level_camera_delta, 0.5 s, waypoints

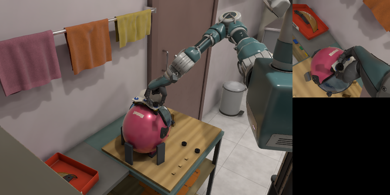R 44 553 918, 0 100 0, -96 0 27, 30, tips 15 24 124, 23 69 125, 7 70 125, -10 41 59, -22 39 53. Base. Camera 1639, 0 50 87, 100 0 0

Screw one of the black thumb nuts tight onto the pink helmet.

R500500501500419501502t500500500i501502501m500499500r500501506l500500504 B500500500
